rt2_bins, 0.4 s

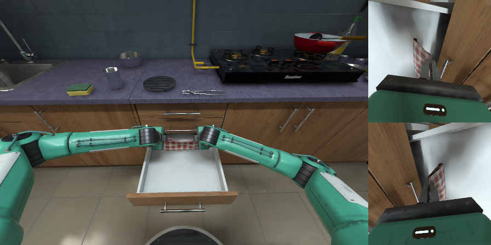R 624 -82 588, 60 11 -79, -79 -5 -61, 4. L 621 111 590, 60 -19 -78, 79 -3 62, 5. Base. Head 0 42. Camera 138 0 1156, 74 0 -67, 0 -100 0

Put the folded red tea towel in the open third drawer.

0 108 127 119 128 130 128 255 108 127 120 128 131 128 239 128 128 128 128 128
